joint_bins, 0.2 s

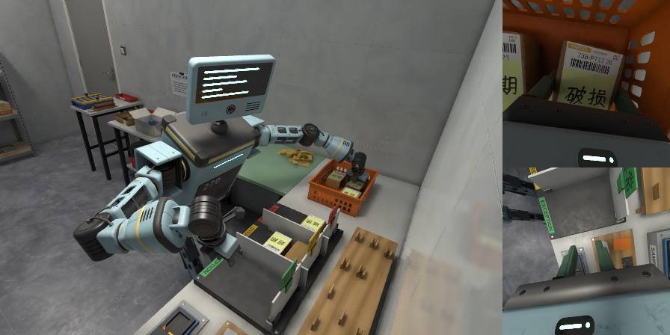R joints 110 66 -63 102 -70 101 -53, 465 -332 291, -2 34 -94, 100 7 0, 34. L joints 112 64 -119 45 -88 59 74, 485 748 36, 2 34 -94, 100 -5 0, 93. Torso joints 417. Base. Camera 852 -727 885, -54 69 -48, 77 64 4

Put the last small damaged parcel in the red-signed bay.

128 128 128 128 128 128 128 79 132 130 128 131 125 130 129 201 128 128 128 128
